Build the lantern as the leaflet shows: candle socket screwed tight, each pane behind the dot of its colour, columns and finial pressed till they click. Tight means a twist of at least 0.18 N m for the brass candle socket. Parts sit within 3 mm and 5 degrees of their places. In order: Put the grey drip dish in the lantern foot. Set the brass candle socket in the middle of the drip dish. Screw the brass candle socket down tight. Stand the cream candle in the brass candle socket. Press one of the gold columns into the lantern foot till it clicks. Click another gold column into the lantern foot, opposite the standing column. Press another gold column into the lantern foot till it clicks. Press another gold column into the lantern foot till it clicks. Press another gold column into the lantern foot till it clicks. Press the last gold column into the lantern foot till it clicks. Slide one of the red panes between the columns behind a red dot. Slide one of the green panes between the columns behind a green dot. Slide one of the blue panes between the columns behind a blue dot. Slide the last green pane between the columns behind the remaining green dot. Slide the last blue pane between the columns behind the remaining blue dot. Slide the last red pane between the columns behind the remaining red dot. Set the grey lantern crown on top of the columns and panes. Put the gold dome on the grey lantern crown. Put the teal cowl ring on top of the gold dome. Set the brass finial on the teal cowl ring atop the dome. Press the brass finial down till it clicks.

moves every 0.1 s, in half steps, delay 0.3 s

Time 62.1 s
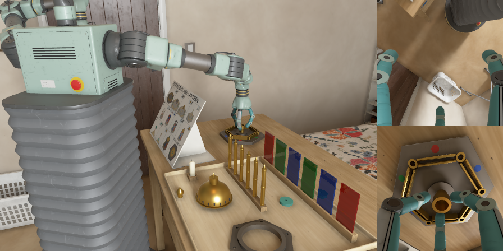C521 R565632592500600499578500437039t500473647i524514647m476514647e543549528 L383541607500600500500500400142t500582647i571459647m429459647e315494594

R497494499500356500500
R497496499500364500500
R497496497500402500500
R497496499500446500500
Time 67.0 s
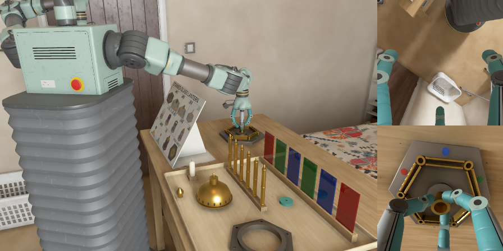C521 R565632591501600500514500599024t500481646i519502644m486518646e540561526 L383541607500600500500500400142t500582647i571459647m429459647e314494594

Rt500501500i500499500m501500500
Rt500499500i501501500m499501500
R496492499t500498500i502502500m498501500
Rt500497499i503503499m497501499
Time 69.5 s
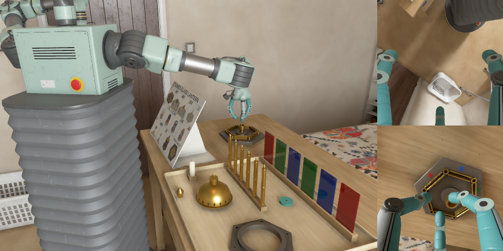C521 R562616578501600501489500599030t500477646i520511645m480512645e548552510 L383541607500600500500500400142t500582647i571459647m429459647e315494594

R472474410500450500500t500495502
R472474410500450500500
R474474410500450500500
R474476412498452501500
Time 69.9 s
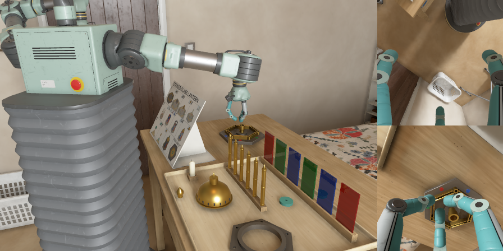C521 R557613564500600500461500592021t500480645i516509644m485509644e551544496 L383541607500600500500500400142t500582647i571459647m429459647e315494594

R472476412499452503500
R472476412501452502500
R472476410501450502500
R472476410500450500500
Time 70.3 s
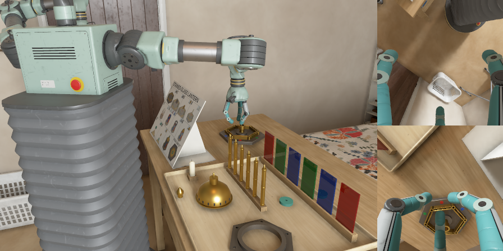C521 R553609549501600500437500577032t500476647i521512646m480512647e552531483 L383541607500600500500500400142t500582647i571459647m429459647e315494594

R472474410500450500500
R472474412500450500500
R474476412500452500500
R472476412500452500500e466434452
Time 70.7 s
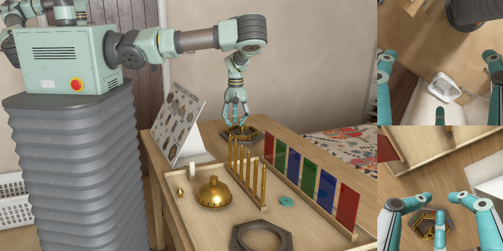C521 R548605533500600501415500553032t500476647i521512646m480512647e549511471 L383541607500600500500500400142t500582647i571459647m429459647e315494594

R474476412498452501500e463434455
R472474412500450500500
R474476412498450501500
R472476412500450500500
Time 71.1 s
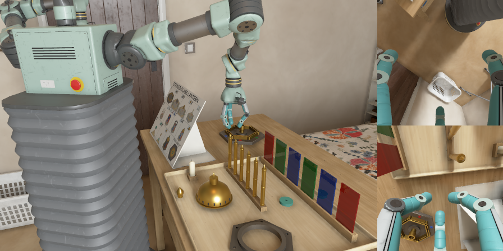C521 R545602521501600501405500531032t500476647i521512646m480512647e544501466 L383541607500600500500500400142t500582647i571459647m429459647e315494594

R472476412500452500500
R472476412500452500500
R474480416500454500500
R478492431498462501500
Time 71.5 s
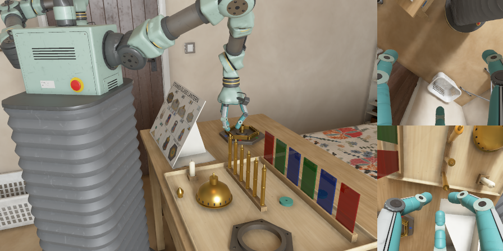C521 R540598504500600501400500499032t500476647i521512646m480512647e535487457 L383541607500600500500500400142t500582647i571459647m429459647e315494594

R483506451498472501500
R492510473
hold
R499502496500498500500
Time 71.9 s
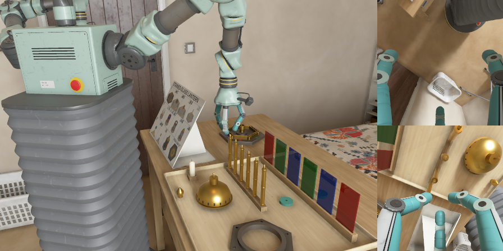C521 R537596493500600501403500478032t500476647i521512646m480512647e529481453 L383541607500600500500500400142t500582647i571459647m429459647e315494594

R497498497
hold
hold
B502503497
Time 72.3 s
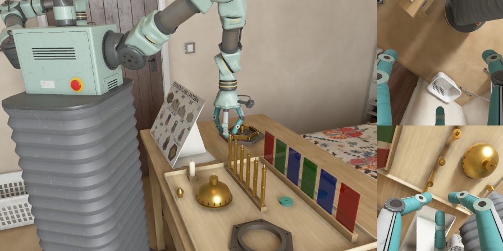C521 R537598491500600500404500473032t500476647i521512646m480512647e528481452 L383541607500600500500500400142t500582647i571459647m429459647e315494594

B509510487
B519520472
R494496506500500500500 B529530457
B537539446
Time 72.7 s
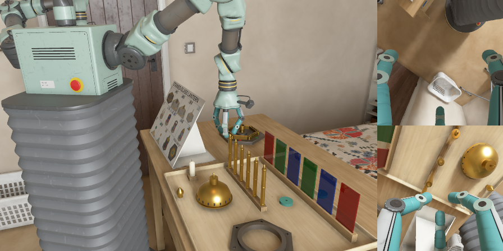C521 R536598490500600500403500474032t500476647i521512646m480512647e527480452 L384540608500600500498500400142t500582647i571459647m429459647e315494596

B543545438
B546547435
B546546436
R505502494 B542542441
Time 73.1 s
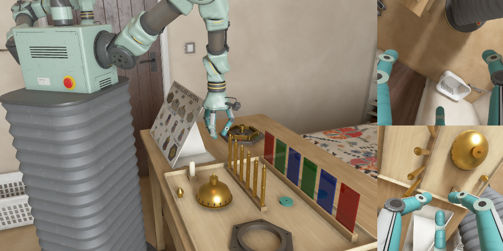C521 R522598490500600500401500488032t500476647i521512646m480512647e509480453 L388541628500600500484500401142t500582647i571459647m429459647e318494625

B535535449
B526526462
B515517477
hold
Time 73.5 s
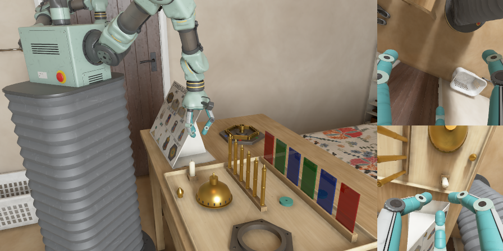C521 R508598492500600500400500503032t500476647i521512646m480512647e492481456 L397541649500600499470499405142t500582647i571459647m429459647e327494652

hold
hold
hold
hold
